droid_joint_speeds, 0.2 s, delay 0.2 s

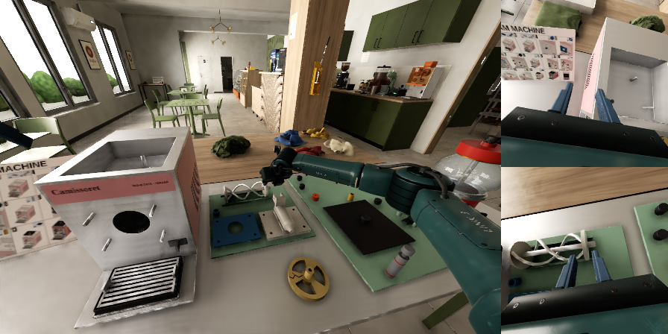R joints 83 37 -91 75 -118 54 42, 677 -217 117, 59 5 -81, 9 -100 0, 28. L joints 147 68 -120 100 -86 76 30, 510 380 412, 64 0 -77, 0 -100 0, 43. Torso joints 378. Base. Camera 118 -19 531, 85 -18 -50, -20 -98 0

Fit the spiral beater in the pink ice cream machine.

[-0.08, -0.14, -0.02, -0.21, -0.10, -0.05, 0.13, 0.74, -0.01, -0.01, 0.00, -0.01, 0.00, -0.01, 0.00, 0.61, 0.000, 0.000, 0.000, 0.00]
